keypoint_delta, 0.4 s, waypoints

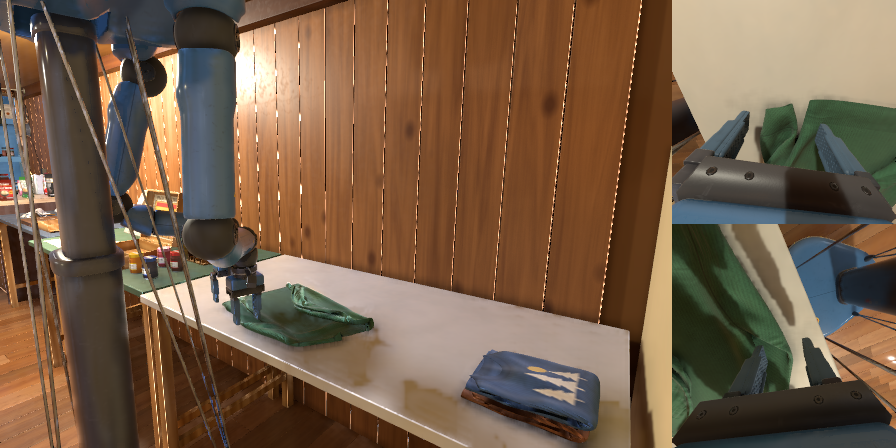R -251 445 998, 1 100 1, -81 1 -59, 50. L -342 444 1172, 1 100 1, 81 -1 59, 92. Base. Camera 482, 0 17 98, 100 0 0

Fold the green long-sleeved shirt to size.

R499519500502499501502500501 L498520499503498502503501502 B500500500
